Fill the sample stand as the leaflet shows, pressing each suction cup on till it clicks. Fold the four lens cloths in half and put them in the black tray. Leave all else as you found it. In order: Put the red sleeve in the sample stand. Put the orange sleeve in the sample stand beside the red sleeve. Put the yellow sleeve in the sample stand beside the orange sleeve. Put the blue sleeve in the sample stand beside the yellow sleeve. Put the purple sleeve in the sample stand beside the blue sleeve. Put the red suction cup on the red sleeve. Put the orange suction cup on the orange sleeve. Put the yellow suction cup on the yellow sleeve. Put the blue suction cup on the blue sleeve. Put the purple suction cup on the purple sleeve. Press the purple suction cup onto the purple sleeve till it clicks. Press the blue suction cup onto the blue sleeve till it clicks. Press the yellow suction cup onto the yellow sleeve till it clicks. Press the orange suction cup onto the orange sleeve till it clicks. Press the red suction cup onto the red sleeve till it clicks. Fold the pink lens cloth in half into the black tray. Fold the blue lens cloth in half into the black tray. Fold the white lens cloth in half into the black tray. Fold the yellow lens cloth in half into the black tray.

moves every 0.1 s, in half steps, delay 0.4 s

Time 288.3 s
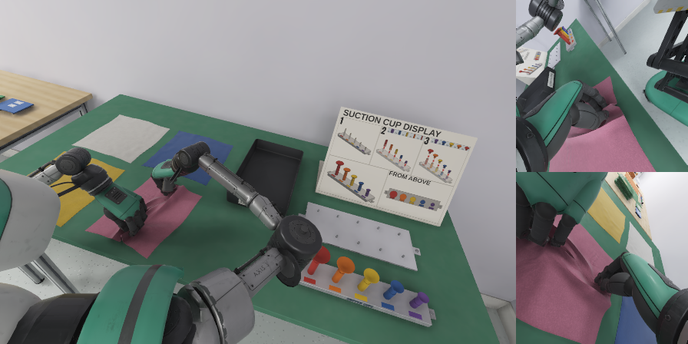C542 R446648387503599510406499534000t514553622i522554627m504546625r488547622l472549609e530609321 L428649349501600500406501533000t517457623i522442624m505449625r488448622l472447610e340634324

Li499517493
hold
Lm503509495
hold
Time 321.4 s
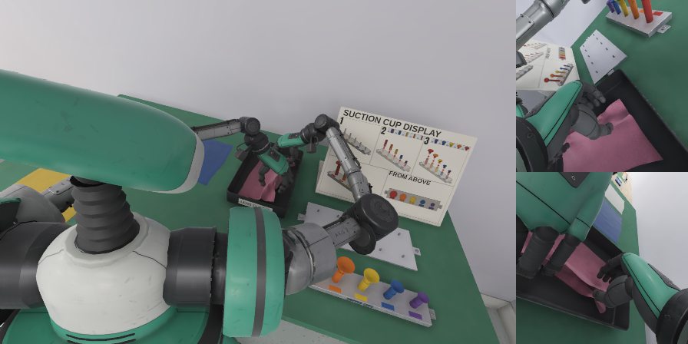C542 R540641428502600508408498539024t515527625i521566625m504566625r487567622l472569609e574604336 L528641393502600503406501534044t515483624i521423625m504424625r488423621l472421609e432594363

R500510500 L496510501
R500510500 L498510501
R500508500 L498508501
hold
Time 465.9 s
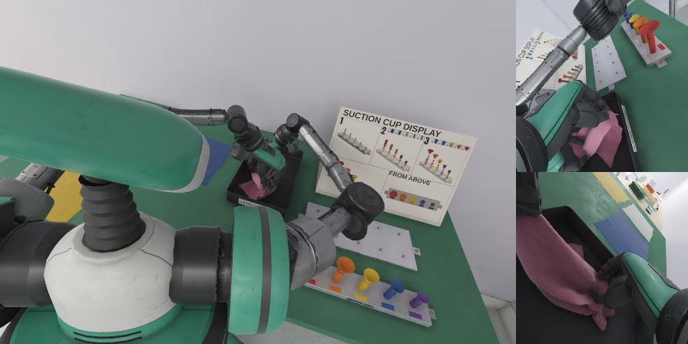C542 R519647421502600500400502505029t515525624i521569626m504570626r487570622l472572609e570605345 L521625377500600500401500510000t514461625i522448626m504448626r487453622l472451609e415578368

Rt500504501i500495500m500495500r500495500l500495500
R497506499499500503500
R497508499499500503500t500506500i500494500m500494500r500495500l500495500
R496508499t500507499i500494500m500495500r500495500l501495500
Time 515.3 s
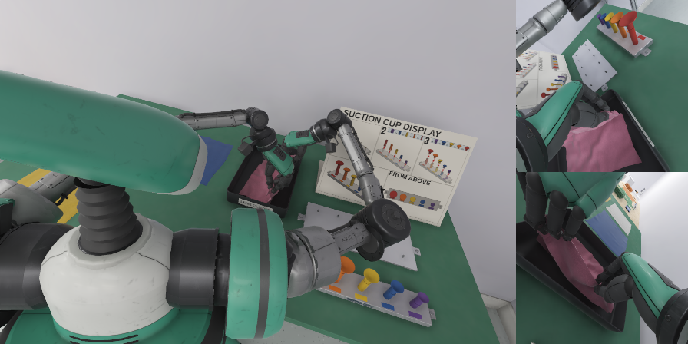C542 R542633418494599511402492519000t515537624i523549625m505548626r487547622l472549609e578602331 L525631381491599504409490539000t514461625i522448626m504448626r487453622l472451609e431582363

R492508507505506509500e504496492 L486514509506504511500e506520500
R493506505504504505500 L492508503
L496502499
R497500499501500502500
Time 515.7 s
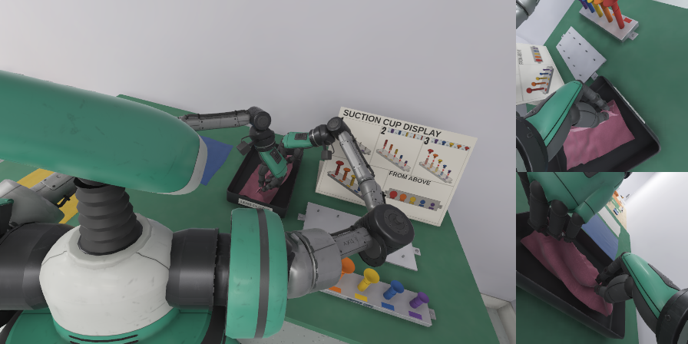C542 R539635421485597518405481523000t515537624i523549625m505547626r487547622l472549609e579604328 L519635386477597512414474544000t514461625i522448626m504448626r487453622l472451609e434582361

R500498500
hold
hold
hold
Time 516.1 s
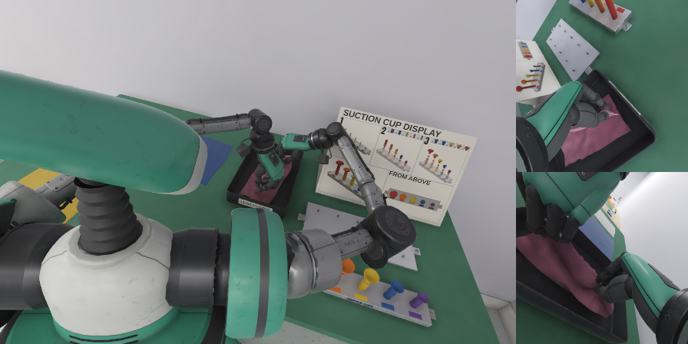C542 R538636422481596521406476525000t515537624i523549625m505547626r487547622l472549609e579603327 L517637387473595515416469544000t514460625i522448626m504448626r487453622l472451609e435585361

hold
L500500500
R496500501 L498500501
R492500503 L494500502
R486498507497500499500 L487498507499498498500
R477498512495500498500 L480498509499498496500
R469498515493500498500 L473498514496498495500
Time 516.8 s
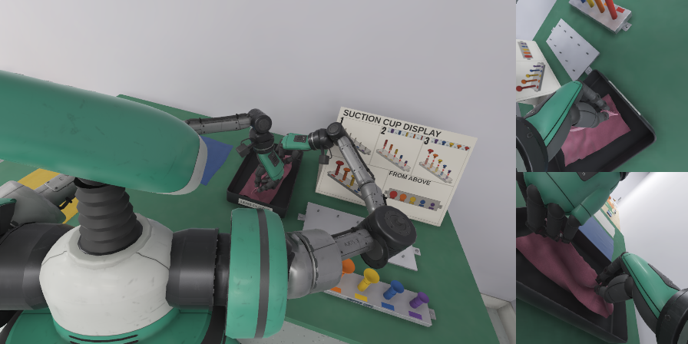C542 R538636422481596521406475525000t515537624i523549625m505547626r487547622l472549609e579603327 L517637387473595515416469544000t514460625i522448626m504448626r487453622l472451609e435585361

R465500516493500498500 L471500514495498493500
R467500516493500498500 L473500514495496493500
R469500515493500498500 L475502513495496493500
R469502515490500497500 L476504511495496493500
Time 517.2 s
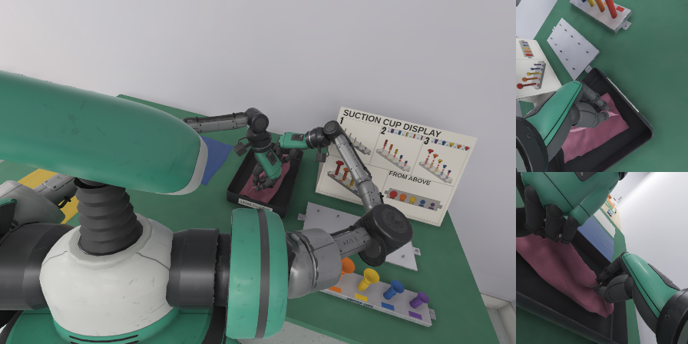C542 R535636424481596520406476526000t515537624i523549625m505547626r487547622l472549609e578604330 L515637388474595514415470544000t514460625i522448626m504448626r487453622l472451609e432585363

R470504517490500495500 L476506511495498491500
R469506515490500495500 L477506512497498491500
R473506514490502495500 L479508512497496491500
R478510510490502495500 L484510508495498491500
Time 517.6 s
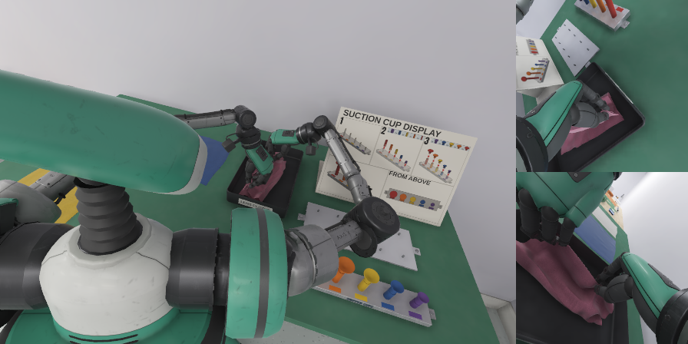C542 R528636427482597514406479527000t515537624i523549625m505547626r487547622l472549609e575606336 L509637391478597511413475543000t514460625i522448626m504448626r487453622l472451609e424587366

R485512505494500496500 L489512504495500493500
R492514503499500496500 L492514503498500494500
R498514501499500496500 L498514501499500496500
R502514499498500494500 L502512499498500494500
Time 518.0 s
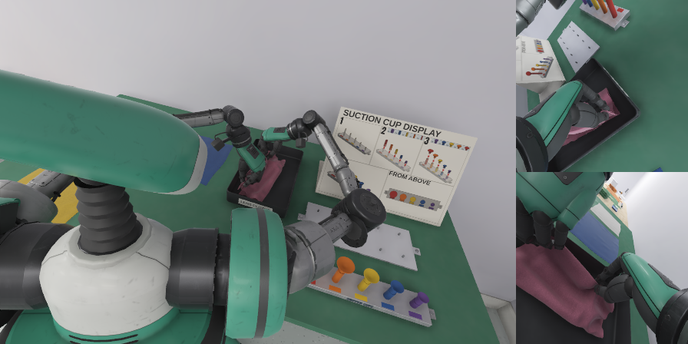C542 R522638430485599507406484529000t515537624i523549625m505547626r487547622l472549609e570606343 L505639394484598508411482541000t514460625i522448626m504448626r487453622l472451609e417589368

R508512497497500492500 L505512496495500493500
R509510495497500491500 L505510496497500491500
R511508494497500491500 L508508497497502491500
R511508494499500492500 L509506497497502492500e500506500
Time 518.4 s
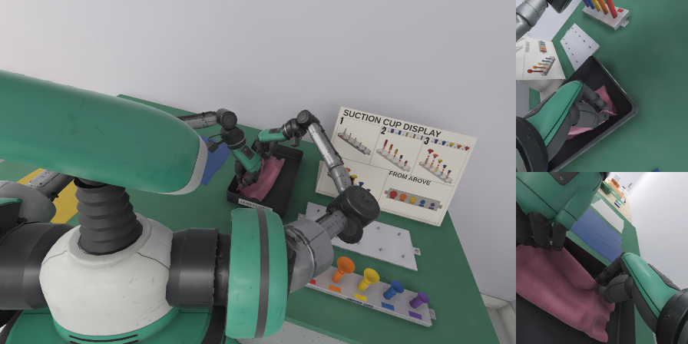C542 R520641431488599504405488529000t515537624i523549625m505548626r487547622l472549609e568607345 L503642394488599505410487542000t514460625i522448626m504448626r487453622l472451609e414592369

R513508493500502494500 L511506494496502495500
R514510493498504494500 L511506494498500494500
R513508493498504494500 L511506496498500494500
R509506495 L508504497
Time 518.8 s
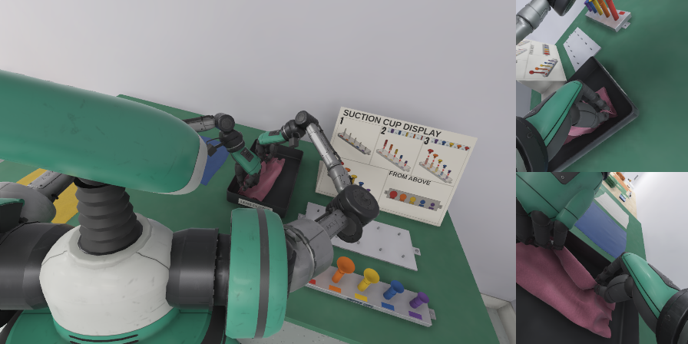C542 R522643430494600501405494529000t515537624i523549625m505548626r487547622l472549609e568607345 L505644394494600503410494542000t514460625i522448626m504448626r487453622l472451609e412595369

R507504495499502496500 L506504498499502496500
R506502498
hold
hold
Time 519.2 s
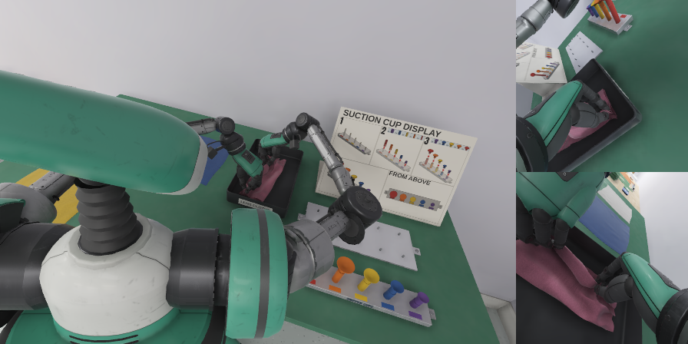C542 R525645429499600500405499531000t515537624i523549625m505548626r487547622l472549609e569607344 L507645393498600501410498543000t514460625i522448626m504448626r487453622l472451609e413597369

hold
hold
hold
hold
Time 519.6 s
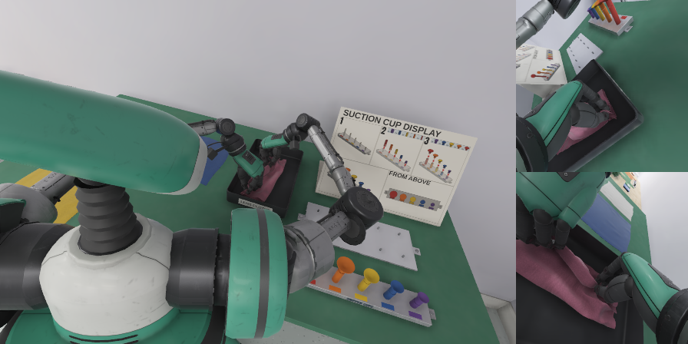C542 R526646428500600500405500532000t515537624i523549625m505548626r487547622l472549609e569606343 L508646392500600500410500544000t514460625i522448626m504448626r487453622l472451609e413598369

hold
R500502500 L499500498
L499502498
R500504500501500502500 L500504500
R499504498 L500506500497500499500
R501504497501500502500
R500504500 L500504500499500498500
R500504500501500502500
R500504500 L500504500499500498500
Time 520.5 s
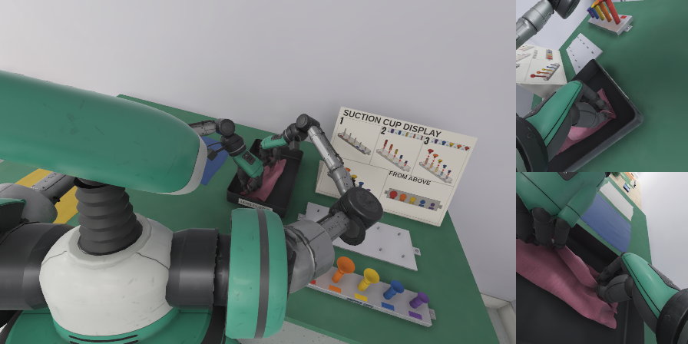C542 R526646428499600500405500532000t515537624i523549625m505548626r487547622l472549609e569607343 L508646392500600500410500544000t514460625i522448626m504448626r487453622l472451609e413598369

R502502499t501514495i498493497m500498498r500504501l499503501 L500502500t503484494i498508497m500503498r500496501l499497501
R504496499t500498499i500510502m499513501r499515502l497514503 L501498497t502502499i499492501m499489501r499485502l497486503
R506492498t500479501i500527502m499531501r499533502l498527502 L505496496t501523500i499474501m500474501r499470502l498471501
R508492497t500472501i499531500m500533500r500530500l502531499 L508494497t501531500i500473500m500471500r500470500l501470499
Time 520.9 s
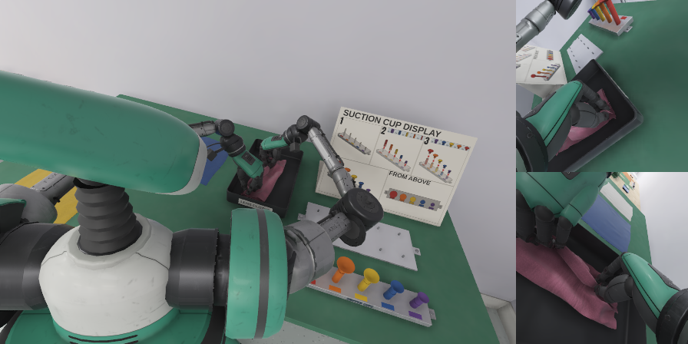C542 R526647428498600501405498532000t515537624i523549625m505548626r487547622l472549609e570607343 L508647392501600500410501544000t514460625i522448626m504448626r487453622l472451609e413599369

R506494498t500476500i498521499r501518498l503521498 L508496497i500482498m500481498r501482498
R506496498i498512498r501509498l502511498 L505498496t500512499i500489498m500491498r501491498l502489498
R506498498l501504499 L505498496r501495499l502495499
R508500497t500499500m500501500r500503499 L505498496
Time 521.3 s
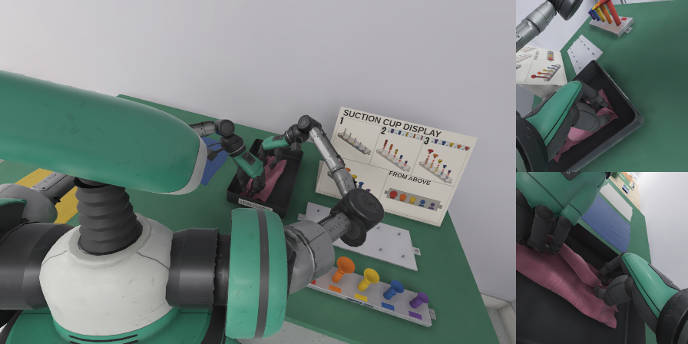C542 R527646428498600500405498532026t515526625i523566627m504569627r486571624l469570612e570607343 L509646392502600499410502544027t515472625i521432627m504430627r486431624l469429612e413599369

R508500497 L506498498i500499500
R506500498 L506500498
R506500498 L505500496
R505502496 L505502496
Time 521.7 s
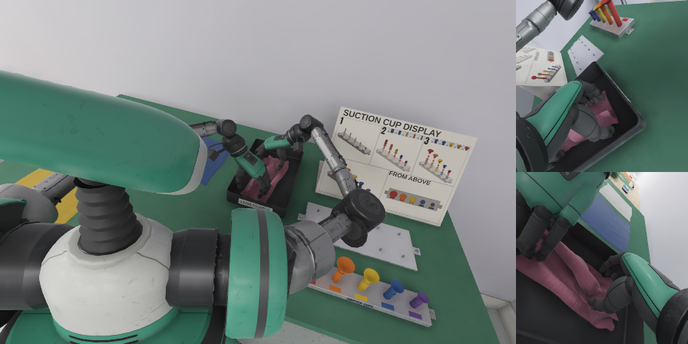C542 R528646427498600500405498532059t515509624i521584625m504584626r487584622l472586609e570607342 L510646391502600499410502544059t515490625i521416625m504416625r488417622l472413609e414599369

R507504495 L507504495
R506506498 L508506497
R506506498 L506506498
R506504498 L505504496
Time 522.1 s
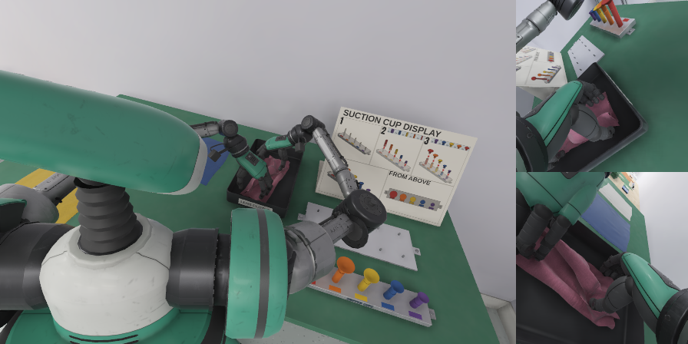C542 R530646427498600500405498532060t515509624i521584625m504584626r487585621l472587609e571607342 L511646391502600499410502544060t515491624i521416625m504415625r488416622l473413609e415599368

R506504498 L505504496
R506504498 L507504495
R506504498 L506504498
R508506497t499499500 L506506498
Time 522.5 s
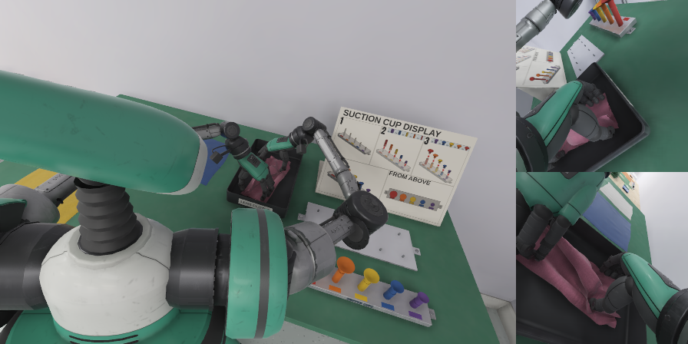C542 R531647427498600500405498532059t515510624i521584625m504584626r487585621l472587609e571607341 L513647390502600499410502544060t515491624i521416625m504415625r488416622l473413609e416599368

R508506497t499498500 L506506498
R508504497 L508504497m500500501
R508506497
Rt500497500 L504504499
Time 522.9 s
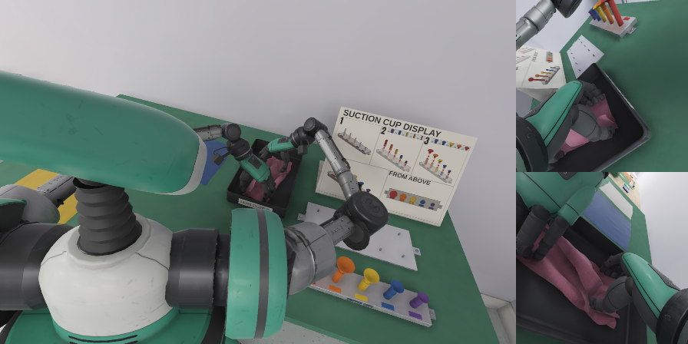C542 R532647426499600501405498532058t515511624i521584625m504584626r487585621l472587609e572607340 L514648389502600499410502544060t515491624i521416625m504416625r488416622l473413609e417600368

hold
Li500499500
Rt500497500 Lt501499500m500498500
hold
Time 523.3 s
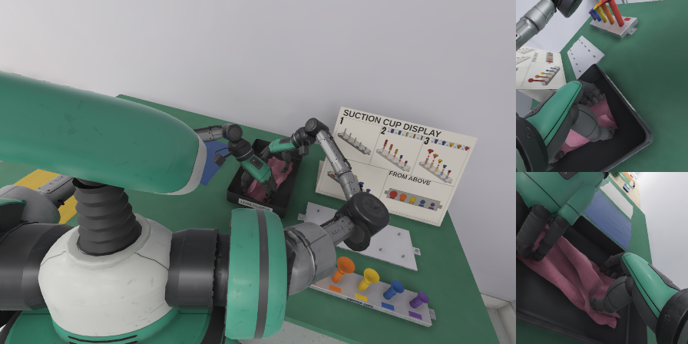C542 R533647426499600501405499532058t515511624i521584625m504584626r487585621l472587609e572607340 L515648389502600499410502544060t515491624i521416625m504417625r488416622l473413609e418600368

hold
R502500499t501497501 L500500500
R502494499501498502500 L500494500i500499501m501499501
R502484499 L500484500
R500474500501498502500 L500474500
R496462501501496502500t500502500 L500464500500498500500i500501499m500501499
R496456506t500502499 L502456499500496500500m499501499
R497448510t500502499 L504446501500492500500
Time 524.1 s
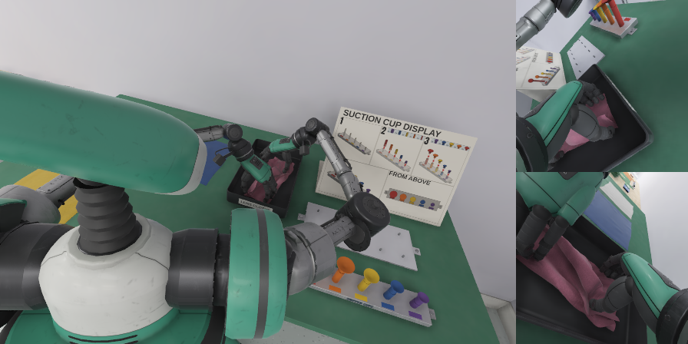C542 R533647426499600501405499532062t515507625i521584625m504584626r487585621l472587609e572607340 L515647389502600499410502544060t515490624i521415626m504415625r488416622l473413609e418600368

R496440512 L507438502500486500500e498454501
R494436513 L508434504500484500500e497440499
R492438513 L505436502500484500500e497448497
R493454511 L505452502500488500500
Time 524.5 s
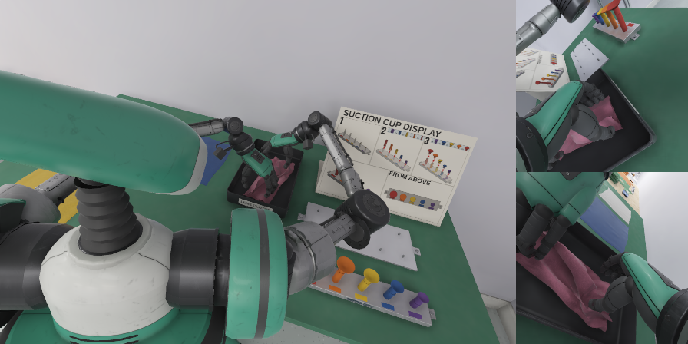C542 R533640426497600501405497530061t515508625i521584625m504584626r487585621l472587609e571605341 L515641389502600499410502543059t515490624i521416625m504416625r488416622l473413609e418597368

R496470508 L504468501500492500500
R499486503 L504486499
L502494499
R500498500
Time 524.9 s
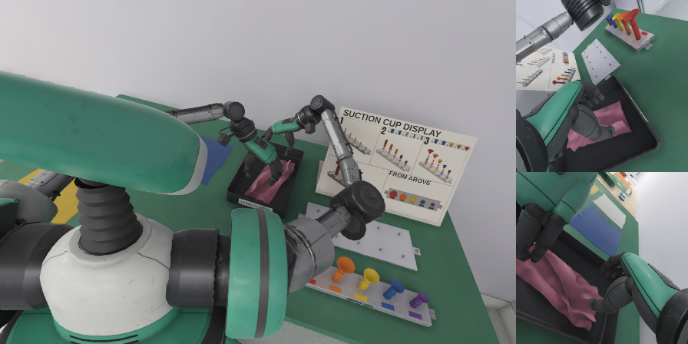C542 R532628429497600501405497530060t515509624i521584625m504584626r487585621l472587609e569602346 L516628390501600499406502533059t515490624i521416625m504416625r488416622l473413609e418587368

hold
hold
hold
hold
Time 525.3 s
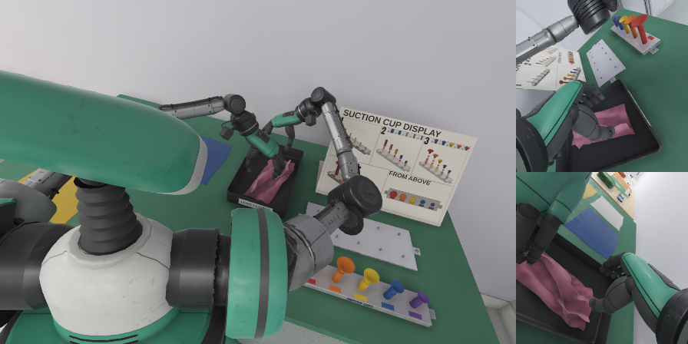C542 R532624430497600501405497530060t515509624i521584625m504584626r487585621l472587609e567600347 L517624390501600499404501530059t515490624i521416625m504416625r488416622l473413609e418584367

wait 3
L499500503
hold
L500500500
hold
Rt500503500i500497500m500497500r500497500l500497500 Lt500497500i500503500m500503500r500503500l500502500
R499504498500502500500t500509500i500491500m500491500r500492500l500491500 L500504500t500492500i500509500m500508500r500508500l500508500
R501510496500504500500t500513500i500488500m500488500r500488500l500488500 L498510501t500488500i500512500m500512500r500512500l500511500
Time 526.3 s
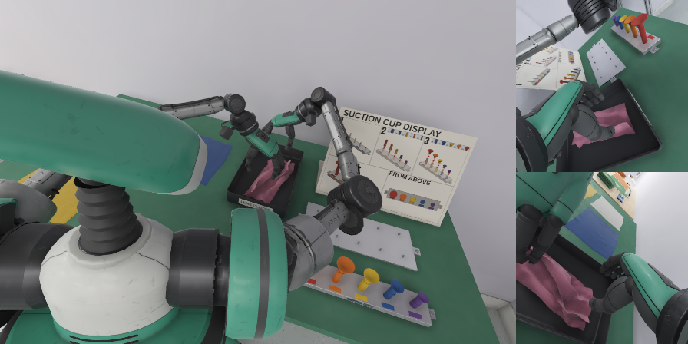C542 R532624430497600501405497530060t515509624i521584625m504584626r487585621l472587609e567600347 L517624390501600499405501530059t515490624i521416625m504416625r488416622l473413609e418585367

R500520494500508500500t500505500i500498500m500499499r500494500l500495500 L494518502500502500500t500498500i500501500m501500500r500505500l500506500
R501528491500512500500t500499500i500499500m500499500r500499500l500499500 L492526503500504500500t500493499i500503500m500501500r500505500l500505500
R500532489500514500500t500502500i500497500m500497500r500497500l500498500 L491532503500506500500t499498500i500503500m500504500l500502500
R500534489500516500500r500497500 L491534505t500497500m500505500l500502500
R500534487500516500500t500504500 L491534505499504498500t500501500i500499500m500501500
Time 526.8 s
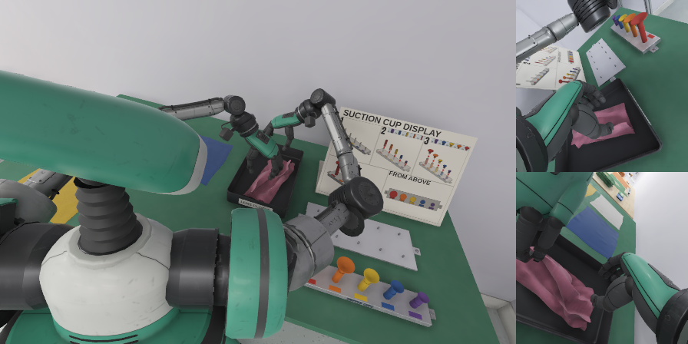C542 R532625430497600501405497531040t515519624i521574625m504574626r487575622l472576609e568601346 L517625390501600500405501530041t516481625i521426625m504425625r488425622l473423609e418585367

R500534487500514500500t500505499i500497499m500498499 L491534505499506498500t500493499i500503500m500501500
R500534489500514500500t500501500i501500500m500499500 L491532505500506500500t500499500i500501500m500502500l500501500e496512501
R501532491500514500500t500503500i500498500m500499500e515498476 L493530505500504500500t500496500i500503500
R501524491500510500500t500508499i500496500m500498500 L494522502500502500500t500502500i500499500
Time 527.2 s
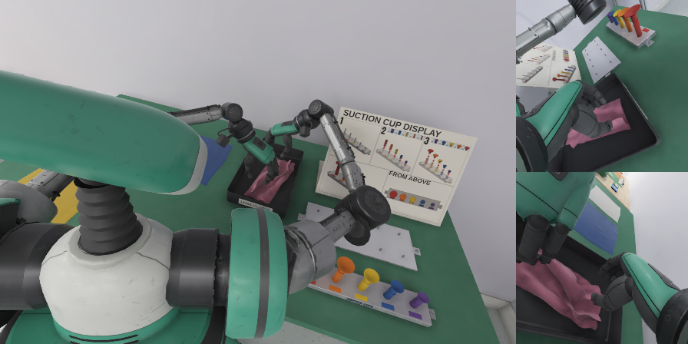C542 R532632428498600501409497541036t515520624i521572625m504572625r487572621l472574609e571603342 L515632391502600499406502533036t515479624i521428625m504427625r488428622l473425609e417589368

R500512494500506500500t500499500i500501500m500501500 L496514501500502500500t500502500
L497508499i500499500
hold
R500500500
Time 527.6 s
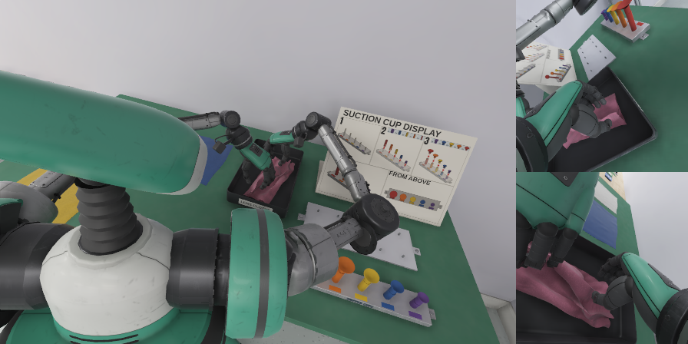C542 R532639426498600501414498550031t516524624i521570625m504571625r487572621l472574609e575604336 L514639392502600499407503536031t515475624i521429625m504429625r488428622l473426609e416592368

hold
hold
hold
hold
R500502500 L500502500
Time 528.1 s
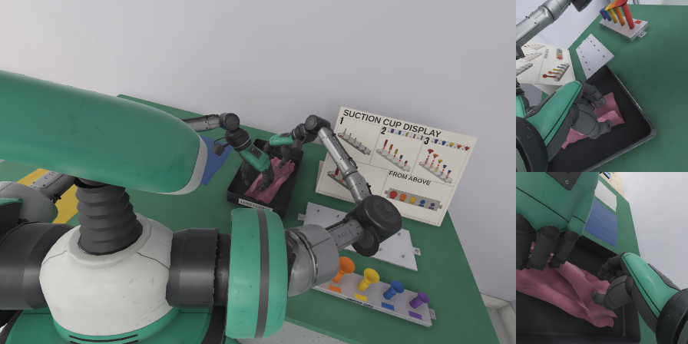C542 R532640425498600501414498552034t515522624i521572625m504572625r487572621l472574609e575604335 L513640392502600499407502537034t515478624i521428625m504429625r488428622l473426609e416593368

R500508500 L500508500
R502514499500502500500 L501516497
R502520499 L501520497
R502522499 L501522497
R502522499 L501522497
R502516499 L501518497
R502510499 L502512499502500499500
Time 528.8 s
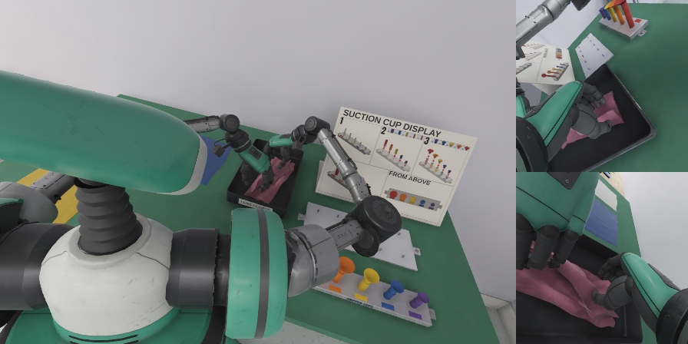C542 R532642425498600501415498552034t515522624i521572625m504572625r487572621l472574609e576604335 L513642392502600499407502537034t515478624i521428625m504429625r488428622l473426609e416594368

R500504500501500502500
hold
hold
hold
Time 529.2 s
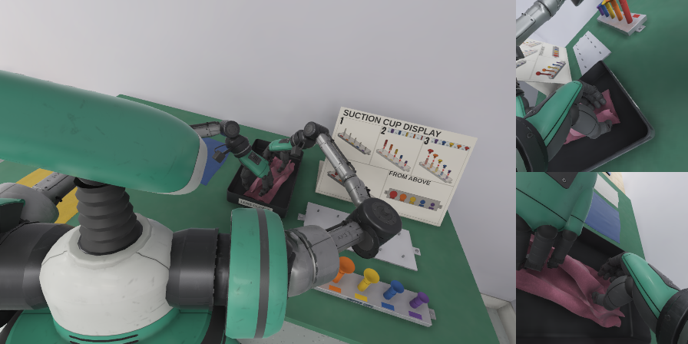C542 R532646425498600501415498552034t515522624i521572625m504572625r487572621l472574609e576605334 L514646392502600499407502537034t515478624i521428625m504429625r488428622l473426609e416597368

Rt500502500i500498500m500497500r500497500l500497500 Lt500498500i500502500m500503500r500503500l500502500
Rt500504500i500496500m500495500r500495500l500495500 Lt500496500i500504500m500505500r500506500l500504500
Ri500496500r500495500l500495500 Li500504500m500505500l500504500
Rt500503500i500496500m500495500r500495500l500495500 Lt500497500i500504500m500505500r500506500l500505500
Rt500503500i500496500m500495500r500495500l500495500 Lt500497500i500504500m500505500r500506500l500505500
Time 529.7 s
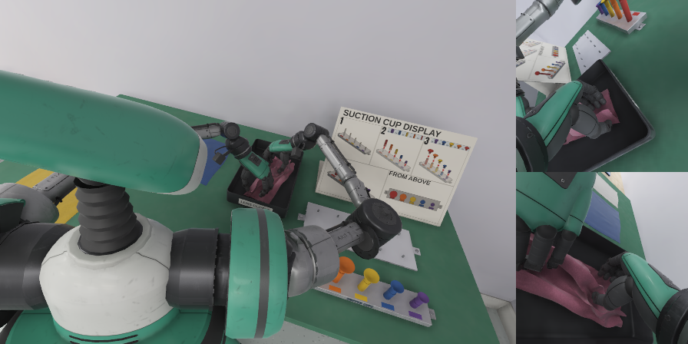C542 R532647425497600501415497552034t515522624i521571625m504572625r487572621l472574609e576606334 L514647392502600500407502537034t515478624i521428625m504429625r488428622l473426609e416597368

Ri500496500m500495500r500495500l500495500 Lt500497500i500504500m500505500r500506500l500505500
Rt499503500i500496500m500495500r500495500l500495500 Lt500497500i500504500m500505500r500506500l500506500
Rt499503500i500496500m500495500r500495500l500495500 Lt500496500i500504500m500505500r500506500l500506500
Rt500504500i500496500m500495500r500495500l500495500 Lt500496500i500504500m500505500r500506500l500506500
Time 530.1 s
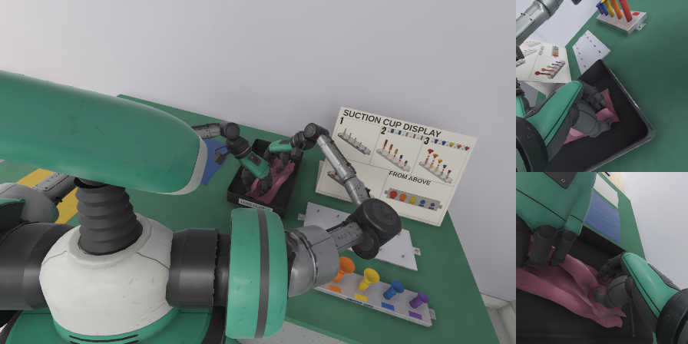C542 R532647425497600501415497552025t516526624i521566625m504565625r487565622l472567609e576606334 L514647392502600500407502537024t515474624i521433625m504435625r488436622l473432610e416597368

Rt500504500i500495500m500495500r500495500l501495500 Lt500496500i500505500m500505500r500506499l500506500
Rt500504500i500495500m500495500r500495500l501495500 Lt500496500i500505500m500505500r500506499l500506500
Rt500504500i500495500m500495500r500495500l500495500 Lt500496500i500505500m500505500r500505500l500506500
Rt500504500i500495500m500495500r500495500l500495500 Lt500496500i500505500m500505500r500504500l500506500
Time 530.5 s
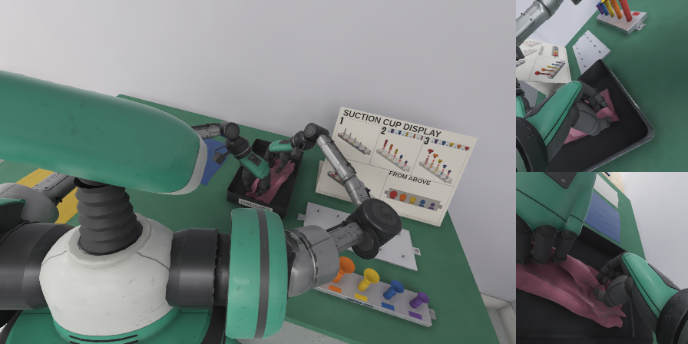C542 R532647425497600501415497552015t515530624i521561625m504559625r487559622l472560609e576606334 L514647392502600500407502537014t515470624i521439625m504442625r488444622l473439610e416597368

Rt500504500i500495500m500495500r500495500l500495500 Lt500495500i500505500m500506500r500503500l500505499
Rt500504501i500495500m500495500r500495500l500496500 Lt500495500i500506500
Rt500505500i500494499m500495499 Lt500493500i500506499m500504499
Rt500508499i500494498 Lt500495499
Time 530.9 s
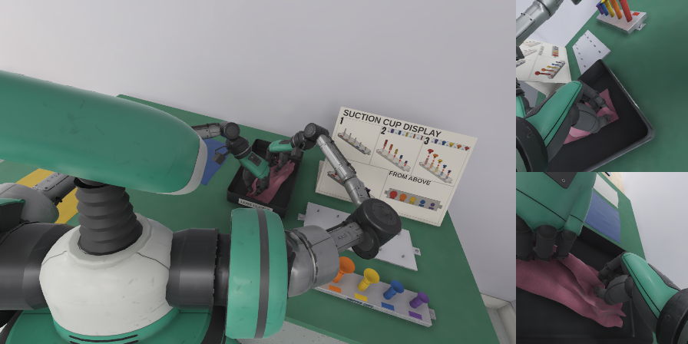C542 R532647425497600501415497552004t515535624i521555625m504553626r487553622l472554609e576606334 L514647392502600500407502537004t515465624i521444626m504448626r488451622l472447610e416597368

Rt500508498 Lt501489497i499507498m500505498
Rt500515495i499493497m500494497 Lt501482494i499511496m501507496
Rt501521492i498490496m500492496 Lt502477492i498513495m501508496
Rt501522492i498489496
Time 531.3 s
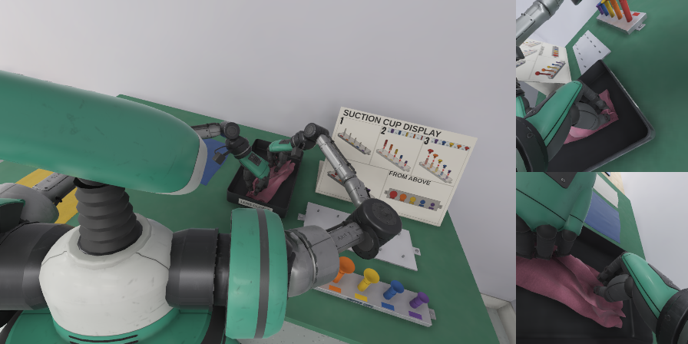C542 R532647425497600501415497552001t516535626i521551626m504550627r487547622l472550609e576606334 L514647392502600500407502537001t515464626i522447626m504450627r488453622l472451609e416597368

hold
Rm502492496
Rt502522492
Ri500489496
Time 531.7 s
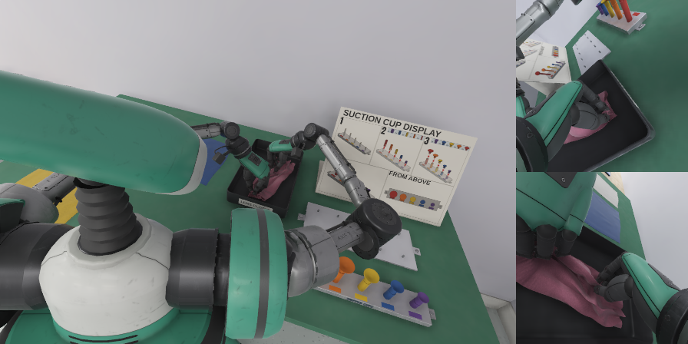C542 R532647425497600501415497552000t515536625i521551626m503550627r487547622l472549609e576606334 L514647392502600500407502537000t514464625i521450626m504451627r488453622l472451609e416597368

hold
hold
hold
hold
hold
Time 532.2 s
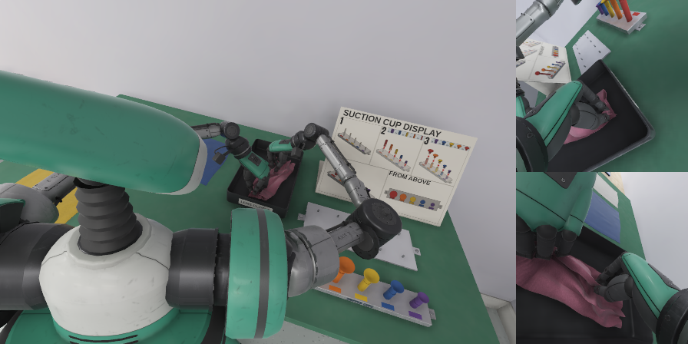C542 R532647425497600501415497552000t516536625i521550626m504550627r487547622l472549609e576606334 L514647392502600500407502537000t514464625i520450626m504451627r488453622l472451609e416597368

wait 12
R500496500499500498500 L499496498
R500490500 L499492498
R498482501499498498500 L500484500501500502500
R496474499499494496500 L500474500499500504500
R492464501499490496500 L497464499
R487458500499488498500 L492456496501498502500
R484450502499486498500 L490450495e488468502
